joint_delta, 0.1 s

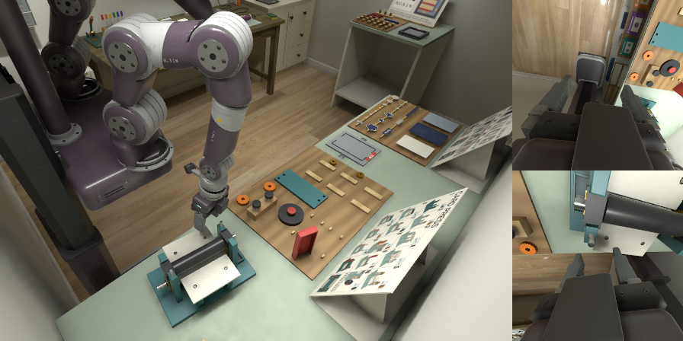R joints 59 15 54 123 11 -2 7, 133 -313 978, -9 14 -99, -97 -24 6, 56. L joints -33 23 20 89 0 47 33, 411 -42 1148, 0 0 -100, 0 -100 0, 94. Torso joints 869. Base. Camera -165 -767 1679, 53 49 -69, 71 -70 5

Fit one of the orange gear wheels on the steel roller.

R434562501377523660488500 L500505503499501493500500 T506 B500500500
